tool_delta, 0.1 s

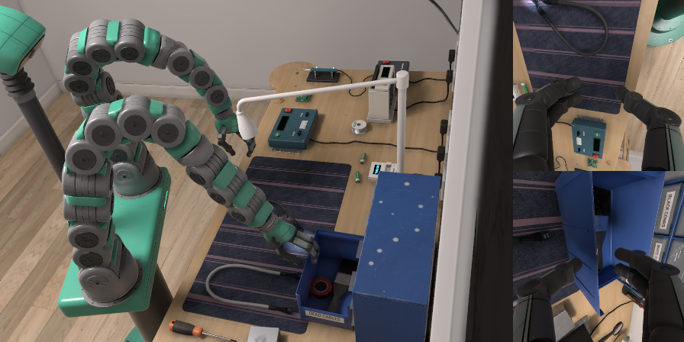R -54 1168 939, 55 82 -18, 77 -58 -26, 42, tips 0 -30 145, 12 29 146, -12 29 146. L -232 1094 1349, 16 99 -5, -94 17 30, 45, tips 0 32 145, 12 -31 146, -12 -30 146. Camera 1304, -11 66 75, 99 16 0

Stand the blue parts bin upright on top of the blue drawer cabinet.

R501484523499500500501i500499500m500500500 L500500500500500500501t500501499i500500500m500500500
